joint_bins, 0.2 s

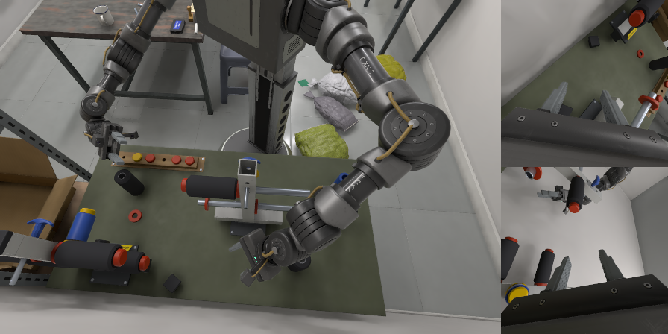R joints 48 15 -47 54 -40 59 74, 622 -9 293, 4 92 39, -73 -24 64, 52. L joints 97 59 -123 82 -30 16 -78, 620 441 193, 41 -37 -83, -38 -90 22, 62. Torso joints 836. Base. Camera 651 505 884, -35 -29 -89, -64 77 0

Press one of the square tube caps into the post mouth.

128 128 128 128 128 129 128 121 111 127 127 128 126 114 97 144 128 128 128 128
